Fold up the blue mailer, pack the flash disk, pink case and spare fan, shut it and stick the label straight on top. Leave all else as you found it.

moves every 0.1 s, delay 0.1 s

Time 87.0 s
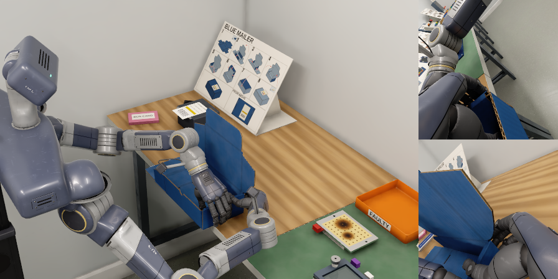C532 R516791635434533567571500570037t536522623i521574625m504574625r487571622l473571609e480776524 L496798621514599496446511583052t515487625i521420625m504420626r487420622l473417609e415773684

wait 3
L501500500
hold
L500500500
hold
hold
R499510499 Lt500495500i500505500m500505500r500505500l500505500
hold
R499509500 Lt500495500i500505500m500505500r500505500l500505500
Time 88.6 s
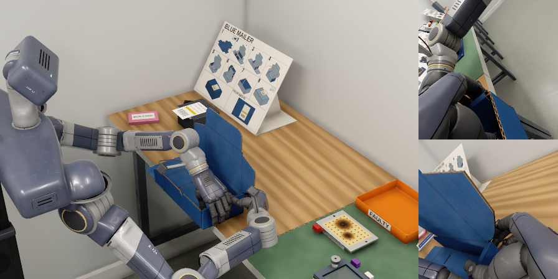C532 R516790635434534567571500570037t533522623i521574625m504574625r487571622l473571609e480775524 L497798621514599495446512583041t515486625i521430625m504430626r487430622l473428609e414773684

R499502500 L499500500i500505500m500506500r500505500l500505500
R499502499e501498500 Li500505500m500506500r500505500l500505500
R499502499 L499500500499500499500i500505500m500506500r500505500l500505500
Li500505500m500506500r500505500l500505500
Li500505500m500506500r500505500l500505500
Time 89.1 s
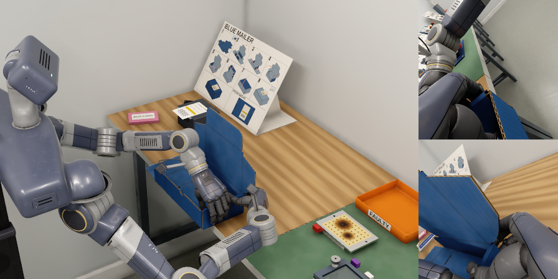C532 R516789635434534567571500571037t528522624i521574625m504574625r487571622l473571609e480774523 L497798621515599493447514583032t515486625i521438625m504440626r487438622l473436609e414774684

R499503499 L499500500499500500500i500505500m500506500r500505500l500505500
Li500505500m500501499r500506500l500505500
L499501501i500506500r500501500l500505500
L499501501t500488499i500503499m500504498r501502499l500501500
Lt501475496i500509496m500508498r501504498l500501500
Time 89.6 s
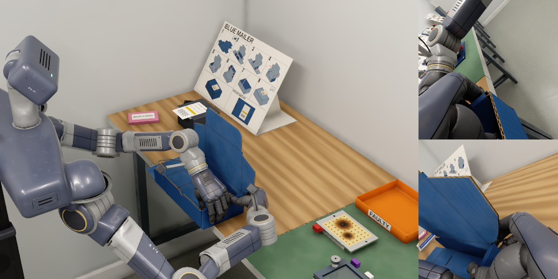C532 R516789635434534567571500570037t528522624i521574625m504574625r487571622l473571609e480774523 L497798620515599492447515584029t515487625i521444626m504443626r487443622l472442610e413774684

Lt503465491i499515493m501511496r501505498l501503499
Lt503466489i499518491m501512494r501506498
Lt503466489i499521491m501515494l501504499
Lr500506498
Lt503470489m501513494
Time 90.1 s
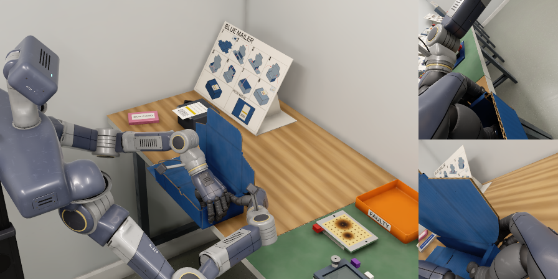C532 R516789635434534567571500570037t529522624i521574625m504574625r487571622l473571609e480774523 L497798620515599492447515584010t515473624i520448624m504448625r488446621l473444609e414774684

Lt504471489r500504498l501503499
hold
R499504499
R499500499 Lt505471489i501516494m498513495l500502500
R499497499 L499498502500499499500
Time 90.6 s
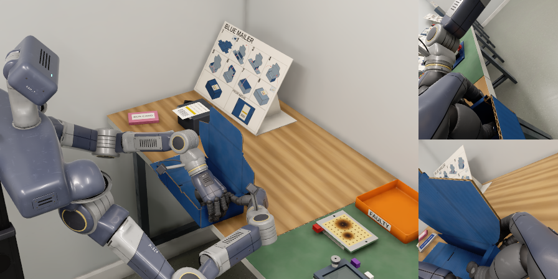C532 R516789635434534567571500570037t529522624i521574625m504574625r487571622l473571609e480774523 L497799620515599492447515584004t514470623i518452623m507451624r488448620l473446608e413774684

R499496499 L499498502
R499496500 L499498502i499516492l500503499
R499496500
R499497499 L499498502
R500498499
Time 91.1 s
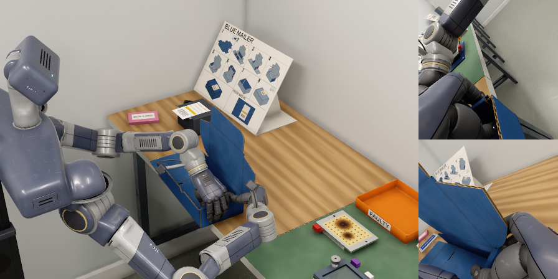C532 R516787635434534567571500571038t521521624i521574625m504574625r487571622l473571609e481773523 L497798620515598492447515584004t515471624i521453624m505452626r488449620l473447609e413774684

Lt505470488i498514493m500512493r500502500l501504499
hold
hold
R500506498i500499500 Lr501503499
R500512498t496498500i499500500m500501500r500502500l500503500
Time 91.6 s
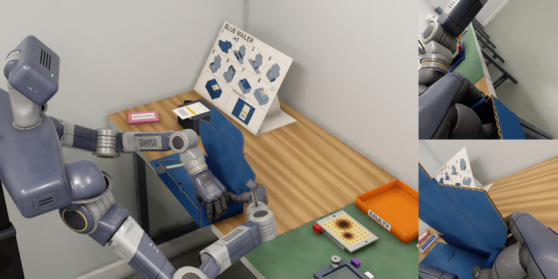C532 R516786635434534567571499571038t519521624i521574625m504574625r487570622l473571609e481773523 L497798620515599492447515584004t514471624i521453624m503452626r487449621l473447609e413774684

R499516498t494497500i500501500r500505500l500506500
R499519498t492496500i500501500m500502500r500505500l500507500
R500521498499500499500t487495501
R499523499t479494501
R499524499499501498500t473493502e496508503
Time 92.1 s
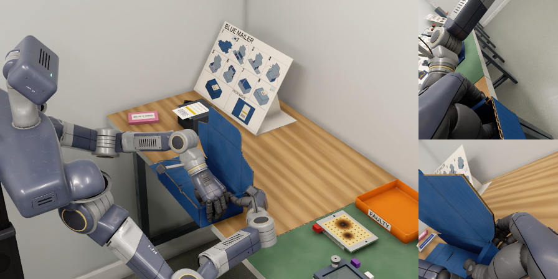C532 R516791635434533567571500570038t538522622i521576626m504576625r487576622l473578609e479776524 L497798620516598492447515584004t514472624i521453624m503452625r488450620l473448609e413774684

R498526499t467493502
R498524499t461493502
Rt454493501
Rt450494501 Lt506469488r500501500l502503499
Rt449494500
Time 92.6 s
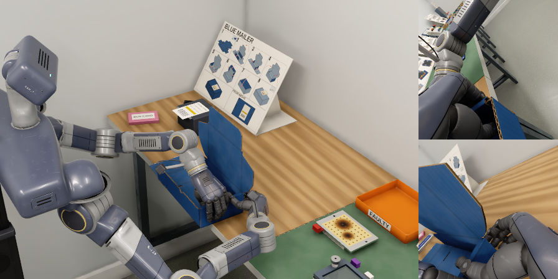C532 R517794635434531569572501569041t547519621i521576626m504576625r487576622l473578609e479777525 L497798620516598492447515584004t514472624i521453624m503453625r488450620l473448609e413775684

Rt447494500
Rt446494499 Lt506469488m502512493l501503499
L500500500500500500500
hold
Rt446494500
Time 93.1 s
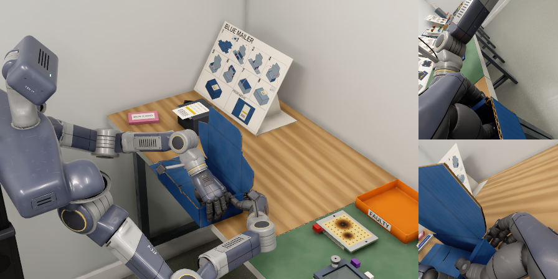C532 R517794635434531568573502569043t546518620i521576626m504576625r487576622l473578609e479777525 L497798620516598492448515584004t515472624i521454624m504453625r488450621l473449609e413775683

hold
Rt445493500 L500500500500500500500
R495519498
Li499512494m501512492l502503499
hold
R495518499t444489499i500504500m500504500r500505500l500504500 Lt505473490i499511495m501511493
R497506502t443478497i500513500m500512500r500513500l500513500 Lt502488497i501505498m500504498l500501500
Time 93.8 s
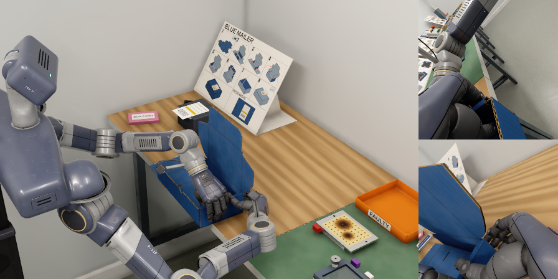C532 R517794635434531568573503569045t547517621i521576626m504577625r487577622l473579609e479776525 L497798620516598492449515584004t515472624i521454624m504453625r488450621l473450609e414774683

R500491506t442473495i500514500m500514500r500514500l499513499 Lt500501500i500499500m500499500r500499500l500499500
R500480507t450473494e508489502 Lt500501500i497498500m500498500r500498500l500498500
R500476503t461478490e508487499 L499498501t500502499i499497500m500497500r500496500l500497500
R509481483t471484490e502492493 L499481502500498500500t500503500i500496500m500497500r500496500l499497500
R523488458e496495486 L499457504t500507500i500484501m500484500r500488500l499483500
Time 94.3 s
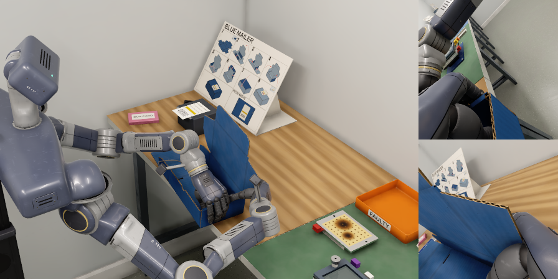C532 R519783636434534568572501569076t507499623i521590626m504591625r487591622l472592608e483770524 L497796619515598491448515584013t515476624i521449625m504447626r488444622l472440611e415773684

R530492441t484487492e495493483 L498448509499497500500t500513500i500478500m500474498r499476500l500480498
R531495434t477485491e495491483 L495452516497494501500t503523500i500471500m501471497r500474497l502483497
R515493438t476484492 L490463530494489502500t503534499i500476501m501472495r500477495l498481495
R492489447499496497500t476481492 L485477543490483503500t505540495i500468498m501472494r499481494l499484494
R483492464498491491500t478477493 L484484551488478504500t518542493i499470495m500474492r492485497l497486495
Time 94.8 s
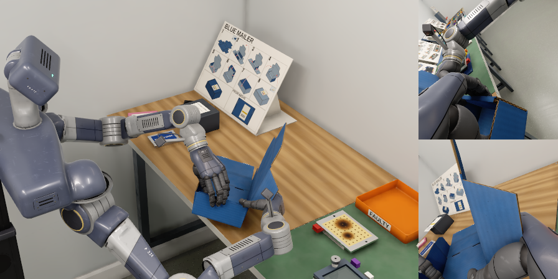C532 R525778614437533570574500567058t520518625i521590626m504591625r487591622l472592608e478769514 L493777621508599485448517584066t499488624i522413626m510401623r496394617l476405606e419764686

R484492483498486484500t488485495 L482488546487479505500t519532492i498479495m494486498r495491501l497496498
R483494499497483480500t508505503e511488503 L481492535487484506500t505501500i500497499m497501504r498501504l497499500
R485495501497484480500t512509505e512486503 L483493533487486507500t498490504i500505502m497508506r500508504e473512512
R485495502497485480500t511507504 L482495533488487507500t496488505i500506503m499509505r500506503
R485494503497486480500t506504501 L480499533488487507500
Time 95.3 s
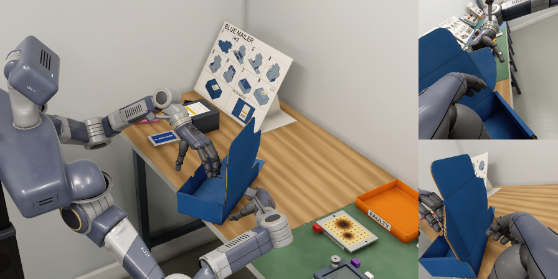C532 R517775607437557552553483583075t510500624i521590626m504591625r487591622l472592608e477765509 L484771643504593465422525558096t516517621i521392623m504390624r487391621l472395602e402772695

R484494506497486480500t504502500 L479502534488488508500r500501501
R485495509498486480500 L480503534488489508500
R486497512498486480500t501500500 L480504534488489508500
R487497515497486480500e512486510 L480504534488488508500e474510501
R487497518497487480500e513484511 L480504534489488507500e475508501
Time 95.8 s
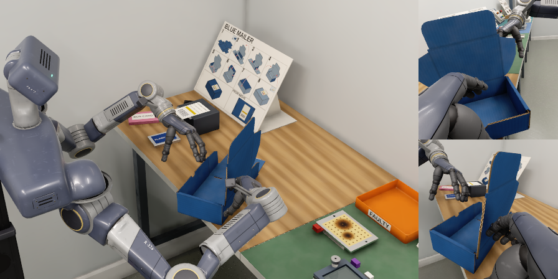C532 R509774611454583532517473595072t515503624i521590626m504591625r487591622l472592608e483758513 L472773663502582442407523529096t515513623i521394624m504393625r487393622l472395602e384781696

R487497519497487480500 L479504533489489507500
R487498519498486480500 L480505533488489508500
R488498519498486480500 L482506534488489508500
R488498519497487480500 L486510534489488508500
R488498518497487480500i500501500e511484515 L490515534491487508500
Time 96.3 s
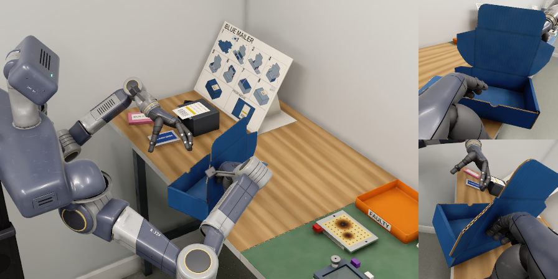C532 R504773622483597518482479596072t515503624i521590626m504591625r487591622l472592608e490751520 L463776681506567426401512503096t515513623i521394624m504393625r487393622l472395602e374786695

R487499518498486480500e510484515 L493518534491487509500
R487500518498486481500e510485518 L495519534491488509500
R483505527498488482500e511487524 L500520532492490508500
R479511537498490484500e512490534 L508520529492492506500
R481520534498492488500e509497531 L521520520493495502500
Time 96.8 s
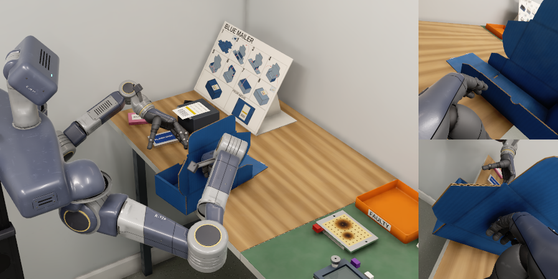C532 R498775633512598514456493590073t515503624i521591626m504591625r487591622l472592608e494744528 L462785698512556418401497483096t515513623i521394624m504393625r487393622l472395602e371786695

R487528523499495492500e504506521 L532521510495498498500
R493536510e500515510 L525515501497500497500
R497541502501499499500e497521502 L510505498
R499541498e495524499
R499539498e494523499
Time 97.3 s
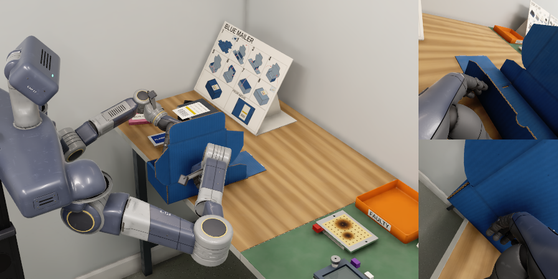C532 R494794642521597513449499586073t515503624i521591626m504591625r487591622l472592608e496748538 L473792702515550415402497481096t515513623i521394624m504393625r487393622l472395602e379784696

R500532499e495518500 L499499499
R500522500
R501516498
hold
Ri502501500
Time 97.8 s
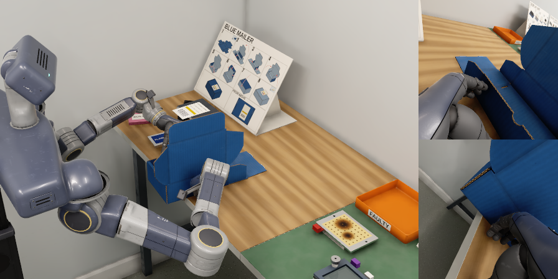C532 R493802642521597515450498586073t513502624i519590625m504591625r487591622l472592608e494755537 L472792702515550415402497481096t515513623i521394624m504393625r487393622l472395602e379783696

Rt503502501
Ri503501500
hold
Rt503502501
Rt503503501i503501501 L502500500
hold
R502516498t503503501i503502501
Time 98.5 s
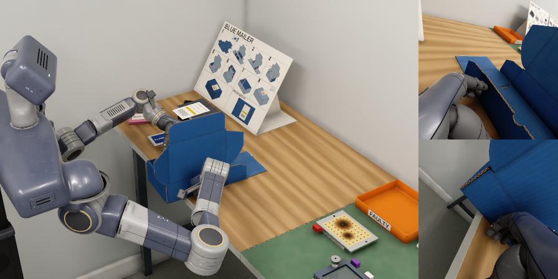C532 R493802643521597515450498587073t514502624i521590625m504591625r487591622l472592608e494755537 L472792702515550415402497481096t515513623i521394624m504393625r487393622l472395602e379783696

Rt503503501
hold
R503510495 L501496502502503499500t500493501i500510501m500507500r500507500l500505503
R507494488498500501500t502503500i501501500m500499500 L500484505508510495500t500488501i500516501m500512500r500512500l500509505
R512479479499501502500t501506500i500495500m500498500 L499475506513515492500t500485501i500514500m500512500r500511500l500509504
R517470471500505504500t500511500i499491500m500496500e497486476 L498471503515517491500t500487500i501512500m500512500r500511500l500510504
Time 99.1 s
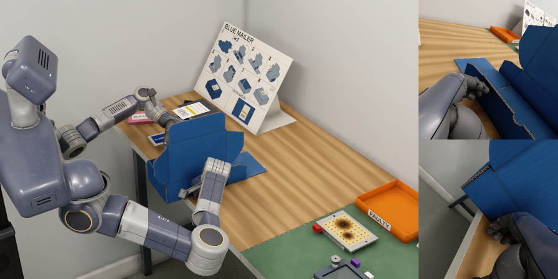C532 R495802641521597512450500587071t516505625i522593626m504591625r487591622l472592608e494754536 L472789703511554417401501487088t515506624i520405625m504400625r487400622l472400605e381780698

R518472465498507505500t499497499i499500499m500501500e496485475 L498474499515517490500t500487500i500513500m500512500r500511500l500508503
R520475464497508505500e495488478 L500483497514517490500t500487500i500513500m500512500r500511500l500513502
R522478464497508506500i500505500e494489479 L503491496514517491500t500488500i500512500m500512500r500511500l500514501
R523479464497508506500e493489479 L505495495514517491500t500490500i500507500m500512500r500512500l500511500
R523479464497508506500e493489481 L505496494514517490500t500491500i500505500m500512500r500512500l500509500
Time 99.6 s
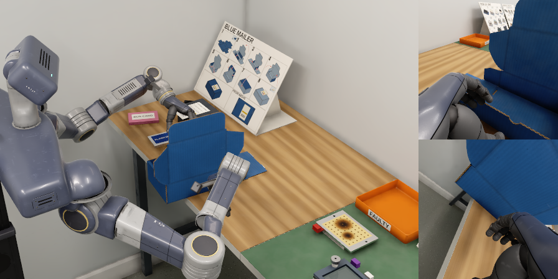C532 R507786621512599507463498593072t515504624i521591625m504591625r487591622l472592608e490746520 L473779704497576436405519526044t515483624i521426625m504421625r487420622l473421610e391766704

R522479464497508506500e494490485 L504496493514517490500t500498500i500504500m500505500r500505500l500504500
R522478464497508505500e494489486 L504497492515517491500t500498500m500504500r500505500l500504500
R522479464497508505500e494488487 L505498492515517491500i500501500m500501500
R518482470498507505500e496488491 L504498493514517490500t501489498i500505499m500504499
R509490484e498494496 L503499494514517490500t500499500i500501500m500501500
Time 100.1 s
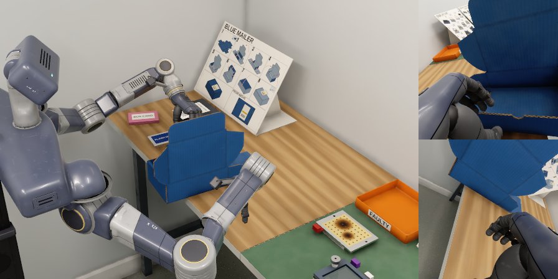C532 R519775601502600501478500597072t515503624i521591625m504591625r487591622l472592608e487740512 L476778701495592461424522561032t515477624i521431625m504431625r487430622l473428610e398760704

L503501493514517491500t500491498i500505499m500503499
L503504492514516491500t499503501i500497501m500499501
L503509491513515491500
L502514492510511493500
L501517495506507496500i500499500m500499500
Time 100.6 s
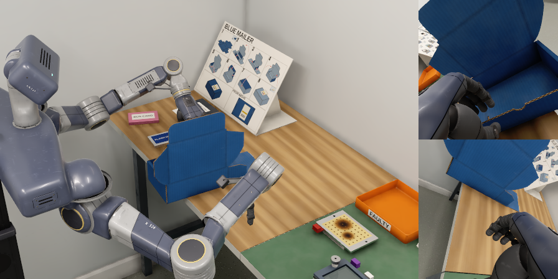C532 R520774598501600500479500598073t515503624i521591625m504591625r487591622l472592608e487740511 L479781698504599486450514585028t515474624i521431626m504432626r487431622l473429610e400760703

L500518497e499505499
L499519497
L499519498
L500516498
L500509499
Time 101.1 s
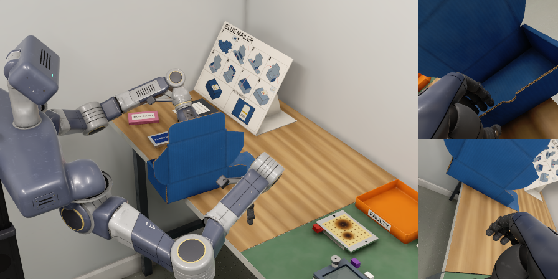C532 R520774598501600500479500598073t515503624i521591625m504591625r487591622l472592608e487740511 L479792697505599489454512588029t515475624i521431626m504431626r487431622l473429610e399764702

hold
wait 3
R499500500 L498499499
R500500500 L497498499
hold
L498500500
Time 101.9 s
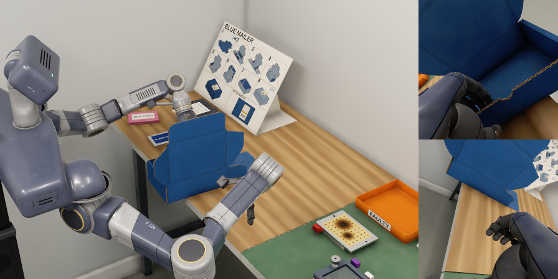C532 R521774598501600500479500598073t515503624i521591625m504591625r487591622l472592608e487740512 L479793697505599489454512588029t515475624i521431626m504431626r487431622l473429610e399764702

L498500500
hold
Lt500494500i500506500m500506500r500506500l500505500
hold
Li500506500m500506500r500506500l500505500
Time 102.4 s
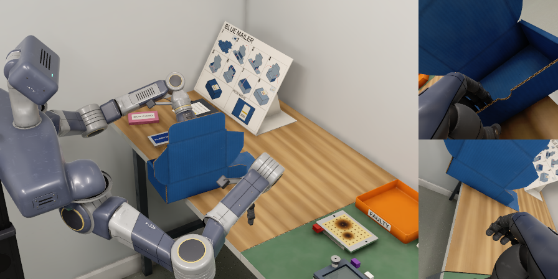C532 R521774598501600500479500598073t515503624i521591625m504591625r487591622l472592608e487740512 L479793697505599489454512588021t515471625i521435626m504435626r487435622l473432610e398764702

Lt500495500i500506500m500506500r500506500l500505500
Lt500496500i500506500m500506500r500506500l500506500
Lt500495500i500506500m500506500r500506500l500506500
Lt500495500i500506500m500506500r500506499l500506500
Lt500495500i500507500m500506500r500506499l500506500
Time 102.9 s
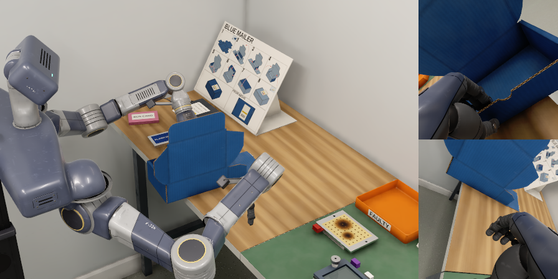C532 R521774598501600500479500598073t515503624i521591625m504591625r487591622l472592608e487740512 L479793697505599489454512588007t515465625i521443626m504443626r487443622l473440610e398764702

Lt500495500m500506500r500505500l500506500
Li500504499m500504499r500503500
Lt501488496i499507497m500503498l500506499
Lt503478490i499512495m501505496r501503498
L498500499t504471486i499515493m501507496r501504498
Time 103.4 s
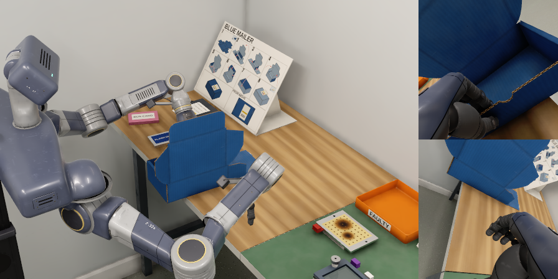C532 R521774598501600500479500598073t515503624i521591625m504591625r487591622l472592608e487740512 L479793697505599489454512588000t515461625i521448626m504448625r487448622l472449609e398764702

L495499497500496500500i499516493l501501500
L491499495500492500500t502473487i497518492m500508496r500502499
L488499493500489500500m500507497
L487500492500487500500
L485500490500485500500
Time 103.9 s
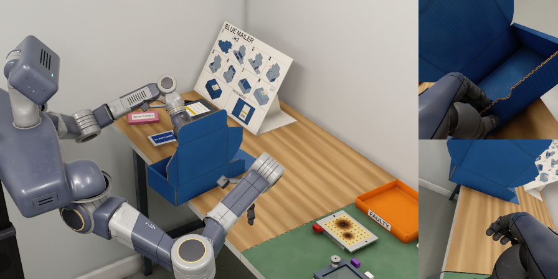C532 R521774598501600500479500598073t515503624i521591625m504591625r487591622l472592608e487740512 L475793694507599490440512579000t516460624i521448626m504449625r487449621l473450609e390772701

L485500488500483500500
L485499486500482500500e474519494
L485499484500481500500e475518492
L485500481500480500500e478520488
L486500479500479500500e481520486
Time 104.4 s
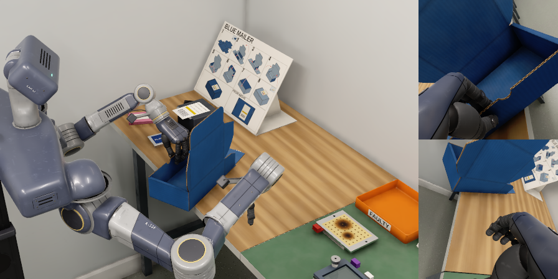C532 R521774598501600500479500598073t515503624i521591625m504591625r487591622l472592608e487740512 L468793687510599493419512557000t516460624i521448626m504449625r487449621l473450609e378781698

L488500478500478500500
L490500477500478500500
L492499476500478500500
L493500475500477500500
L496500475500477500500
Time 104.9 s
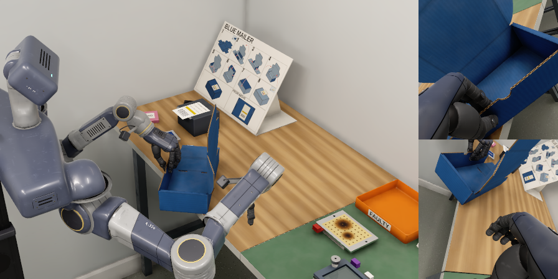C532 R521774598501600500479500598073t515503624i521591625m504591625r487591622l472592608e487740512 L462793675512599498402512519000t516460624i521448626m504449625r487449621l473450609e370791689

L498499476500478500500t501473487l500501500
L500500477500479500500
L501500478500479500500
L503499479500480501500
L504500481500482500500
